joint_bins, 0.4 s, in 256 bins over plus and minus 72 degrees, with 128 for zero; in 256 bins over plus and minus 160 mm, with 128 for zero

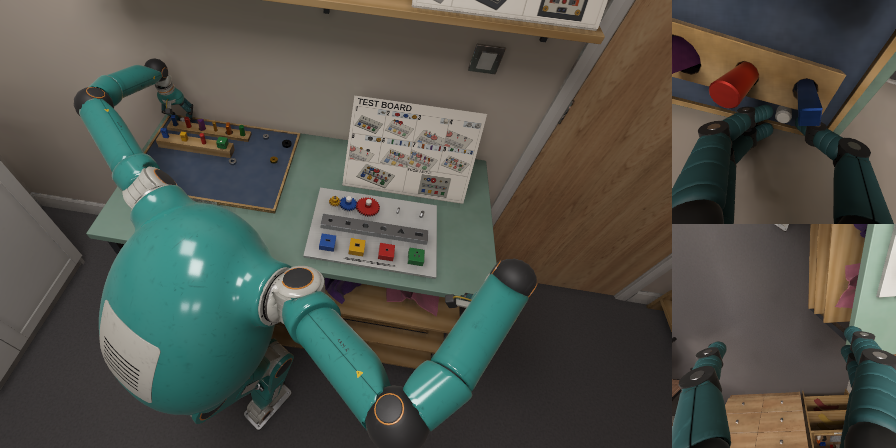R joints 104 141 -69 109 115 -99 -30, 271 -555 1013, 0 0 -100, 89 46 0, 126, tips 0 -75 146, 12 74 147, -12 74 147. L joints 63 106 -58 69 -69 61 113, 474 684 829, 21 9 -97, -64 77 -7, 24, tips 0 21 146, 12 -20 146, -12 -20 147. Torso joints 372. Base. Camera -187 -487 1824, 50 33 -80, 60 -80 5

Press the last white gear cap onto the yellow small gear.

128 128 128 128 128 128 128 255 128 128 128 128 128 128 128 128 128 128 128 128 128 128 128 128 23 128 125 127 128 130 127 128 131 127 128 128 128 128
